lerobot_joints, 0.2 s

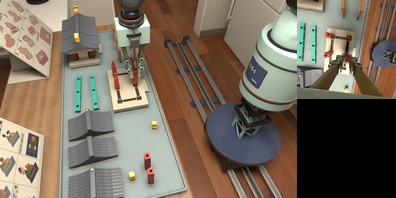R joints 5 39 116 0 25 86, 713 -57 112, 0 0 -100, -100 1 0, 19. Torso joints 151. Camera 820 652 771, -15 -63 -76, -97 23 0
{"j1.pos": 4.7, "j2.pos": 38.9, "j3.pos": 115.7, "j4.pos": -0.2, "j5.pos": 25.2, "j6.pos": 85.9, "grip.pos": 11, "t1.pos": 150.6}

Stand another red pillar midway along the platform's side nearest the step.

{"j1.pos": 4.6, "j2.pos": 39.3, "j3.pos": 115.9, "j4.pos": -0.2, "j5.pos": 24.7, "j6.pos": 86.1, "grip.pos": 6, "t1.pos": 150.6}
